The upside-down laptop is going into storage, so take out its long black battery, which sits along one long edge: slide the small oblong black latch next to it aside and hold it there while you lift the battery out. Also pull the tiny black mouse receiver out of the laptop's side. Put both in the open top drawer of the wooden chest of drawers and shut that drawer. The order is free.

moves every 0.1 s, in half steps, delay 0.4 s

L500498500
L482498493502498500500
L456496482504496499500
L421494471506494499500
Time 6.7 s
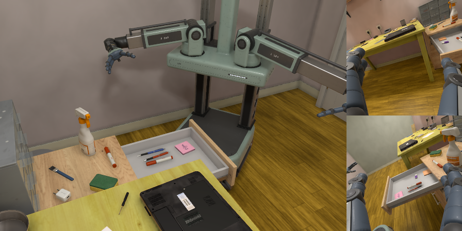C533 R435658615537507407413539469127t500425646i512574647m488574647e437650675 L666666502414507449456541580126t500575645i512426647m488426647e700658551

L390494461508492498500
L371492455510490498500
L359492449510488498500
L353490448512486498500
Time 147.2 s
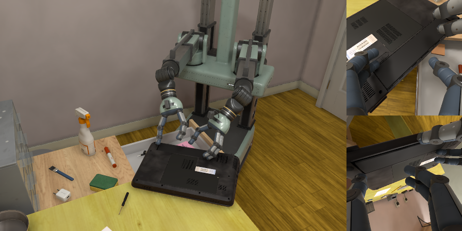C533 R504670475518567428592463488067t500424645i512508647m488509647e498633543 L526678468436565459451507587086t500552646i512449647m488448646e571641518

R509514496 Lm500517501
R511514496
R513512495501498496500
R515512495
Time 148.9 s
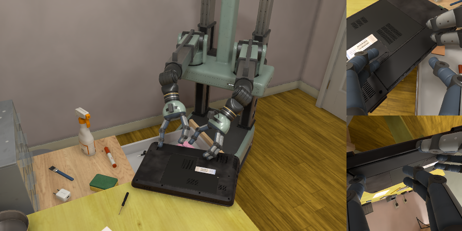C533 R507673474517567428593465489065t500423644i512505647m488505647e501635542 L526678468436565459451507587086t500552646i512449647m488448646e571641517

R527492491t500549497i500492495m500492495 Lm500528501
R529492490t500538496i500501502m500502502 L483508507507506505500m500537502
R529494490t500528497i500506505m500506505 L481506508m500545502
Rt500523499i500508506m500507506 Lm500549501
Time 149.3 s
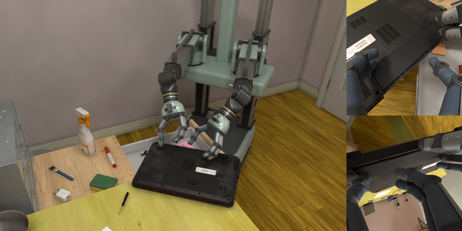C533 R505673474516568428593465487035t500436645i512488637m488487637e501635542 L525679468437565458450507586090t500552646i512449647m488441645e571641518

Rt500520499i500508505m500508505 Lm500552500
Rt500516500i500508505m500507505 Lm500556499
Rt500513500i500507504m500508504 Lm500559497
Rt500509501i500508505m500508505 Lm500560496
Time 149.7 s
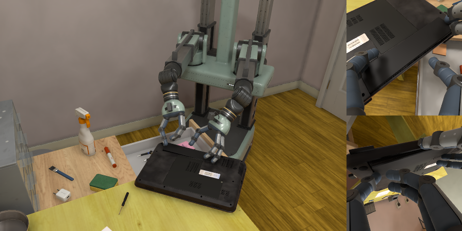C533 R505672474515568428593465486015t500449647i512481633m488481633e501634542 L526679468437565458449507586096t500552646i512449647m488429643e571641517

Rt500506501i500509505m500509505
R515498493t500505501i500510505m500509505 Lm500554495
R515496495i500507503m500507503
R515494495
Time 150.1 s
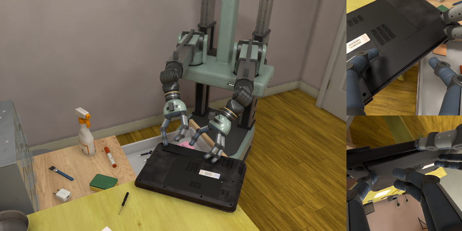C533 R507672474515568428593465487031t500442647i512490639m488490639e502634542 L526679467437565458449507586094t500552646i512449647m488432644e571641517

R513492495500496498500
R513492495
R513490495
R513488495498498498500
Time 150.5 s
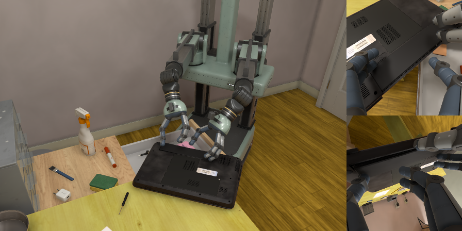C533 R507672474516568428593465487052t500430644i512499644m488499644e502634542 L526679467437565458449507586089t500552646i512449647m488443646e571641517

R515486495498498500500
R515486495
R515484495500496500500
R513484495t500516504
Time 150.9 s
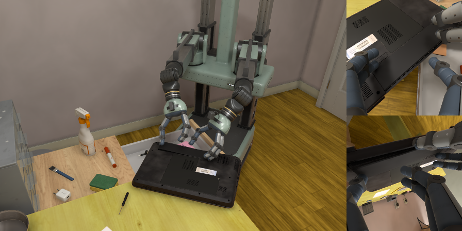C533 R507671474516568428593465487058t500427643i512502645m488502645e502633542 L526678467437565458450507586087t500552646i512449647m488447646e571641517

R513484495
R515484495498498498500
R516486497498498500500
R516486497 Lm500543495
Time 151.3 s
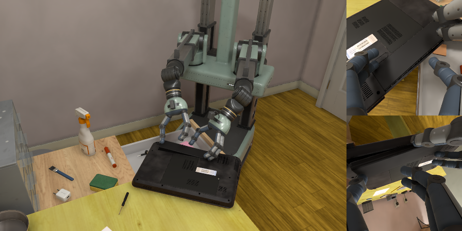C533 R508670474514568428593467487058t500427643i512502645m488502645e503631542 L526678467437565458450507586087t500552646i512449647m488447646e571641517

R516488497
R514490497
R514492497500498498500
hold
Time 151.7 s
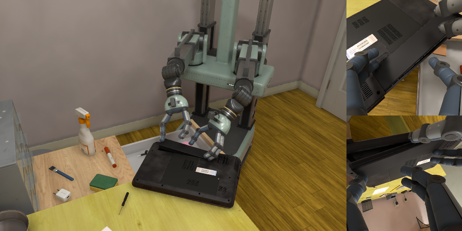C533 R508667474514569429594468487058t500427643i512502645m488502645e504629541 L526678467437565458450507586087t500552646i512449647m488447646e571641517

hold
hold
hold
hold
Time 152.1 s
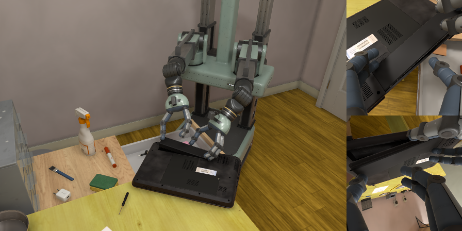C533 R508666474513569429594469487058t500427643i512502645m488502645e505628541 L526678467437565458450507586087t500552646i512449647m488447646e571641517

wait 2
R514498497 L478514511509500504500t500505500i500495500m500538498
L476512511509494504500t500517500i500483500m500526504
R513500495 L471512510507488505500t500516500m500523506
R513502495 L473514507507486505500m500522506
R513504495 L474514503507486505500m500521505
L476514503507486505500m500521504
Rt500515504 L478514502507484505500m500521503
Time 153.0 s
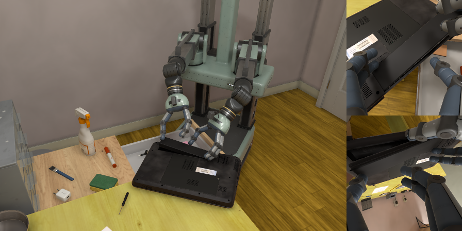C533 R508666474513569429594469487058t500427643i512502645m488502645e505628541 L526678468438565456448507585096t500558646i512444647m488446647e570640518

R513502495 L478516502507484507500m500520502
L480516502507484507500m500519502
L482514502507484507500m500518502
L486514503507488505500m500519502
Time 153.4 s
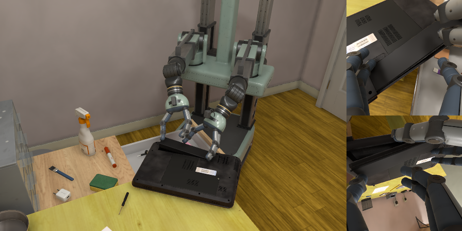C533 R508666474513569429594469487058t500427643i512502645m488502645e505628541 L523678468443565450439507579116t500569646i512433647m488440650e566641522

Lm500518502
Lm500518502
Lm500517502
Lm500517502
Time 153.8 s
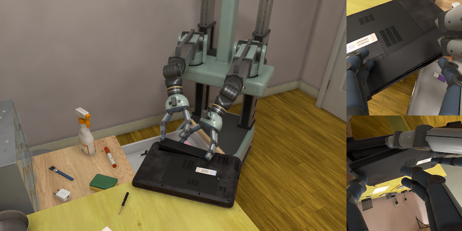C533 R508666474513569429594469487058t500427643i512502645m488502645e505628541 L521678468447565445431506572117t500569646i512433647m488436649e562641525

Lm500517502
Lm500517502
Lm500516502
hold
Lm500516503
Lm500516503
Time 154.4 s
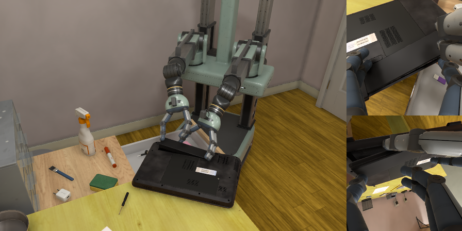C533 R508667474513569429594469487058t500427643i512502645m488502645e505628541 L520679468449565443430506571119t500569646i512433647m488434647e561641526

Lm500515503
hold
L496510503507498505500
L496510501507492505500
L494510499507488505500m500514504
L493510497507486505500
L493510497507484505500
L493510495507482505500
L493510495505482507500m500514503
L493510495505486507500m500513503
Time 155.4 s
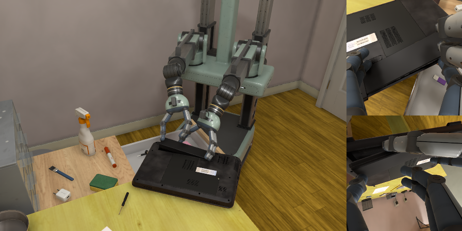C533 R508667474513569429594469487058t500427643i512502645m488502645e505628541 L520679467450565442428506569119t500569646i512433647m488433646e560641526

Lt500497501
Lt500496501m500512503
hold
Lt500495502
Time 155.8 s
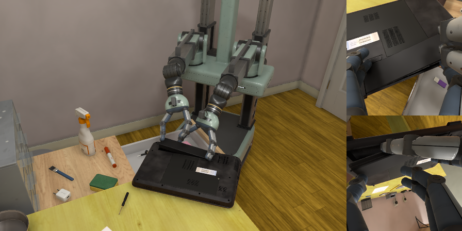C533 R508666473513569428594470488058t500427643i512502645m488502645e505628541 L520679467454565440424506564121t500572645i512433647m488433647e558641527

hold
Lt500495502m500512503
Ri500504501m500504501 Lt500494502
Rt500509503 Lm500512502
Ri500504501
Ri500504501m500504501 Lt500494502m500511502
hold
Lt500493503
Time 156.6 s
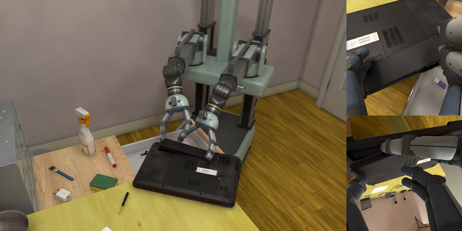C533 R508666473513569428595470488059t500427643i512503645m488503646e505628541 L520679467455565439423506564121t500571645i512433647m488433647e557641527

Rt500508503
hold
Lt500493502
hold
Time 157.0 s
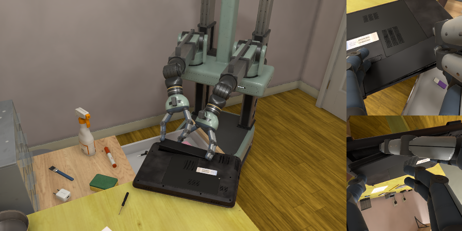C533 R508666473513568428595470488065t500426642i512507647m488507647e505628541 L520679467454565439423506564121t500570645i512433647m488432646e557641527

Rt500509503 Lm500512503
hold
Lt500493502
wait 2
R494498501
R479496506501502494500 L497510495505490507500
R463494509500502492500 L496510493
R455496511 L497510495505490505500t500493501m500513504
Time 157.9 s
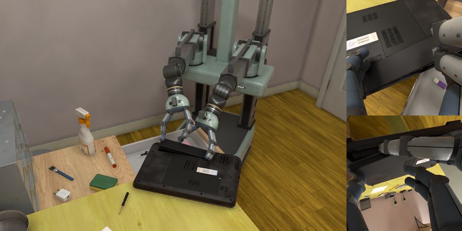C533 R509666473514568428594469488067t500425642i512508647m488508647e505629541 L520679467454565439423506564120t500569646i512433647m488432646e557641527

R459504508499502494500t500503501 L497510495507490505500
R470514504
R482526502
R492532500
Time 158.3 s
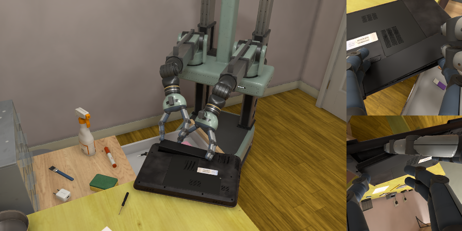C533 R505666474515568428594467488059t500432645i512508647m488508647e502628542 L520679467455565438422505562120t500569646i512433647m488432646e557641527

R500530498
R505524497 Lt500493502
R511516494
R515508493
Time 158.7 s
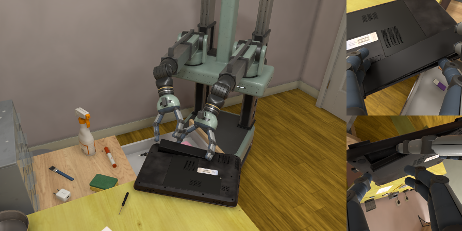C533 R501668475516568428593465487057t500434645i512508647m488508647e497630543 L519679467457565438421505561120t500569645i512433647m488432647e556641527

R519504492
R519502494
Lm500514503
Rt500504501
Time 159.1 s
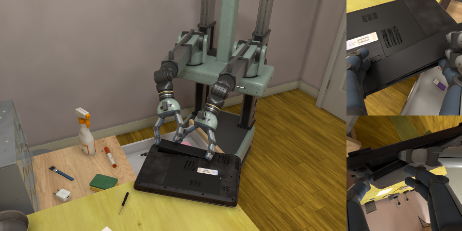C533 R502672475516567428593465487057t500434645i512508647m488508647e497634543 L519679467457565438421505561120t500569645i512433647m488431647e556641527

Rt500506502 Lt500493503
Rt500507502
hold
Lt500493502
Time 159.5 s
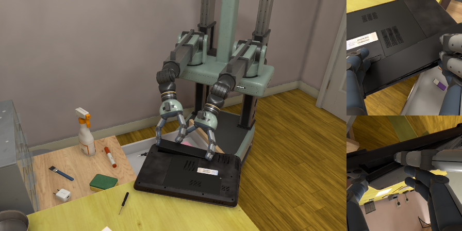C533 R503672474515568428593465487062t500430644i512508647m488508647e499634542 L519679467457565438421505561120t500569645i512433647m488431647e556641527

L501510496505496507500t500494500i500505500m500504501
L504510497505502505500t500495500m500501500
L510510498505508505500i500505500m500501500
L514510497503512505500t500495500i500503500m500502501
Rt500507502 L514508499503516505500
L513508502503518504500t500497500
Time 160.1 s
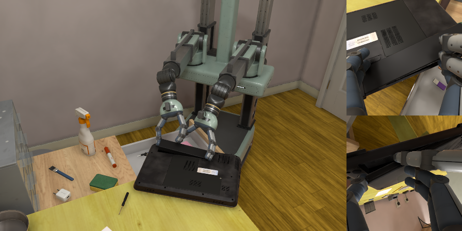C533 R504672474515568428593466487062t500429644i512508647m488508647e500634542 L519679467456565439421505562119t500569645i512435647m488431646e556641527

L510506500503516504500t500497502i500504501m500510504
Rt500508502 Lm500510503
L502508498505506503500
hold
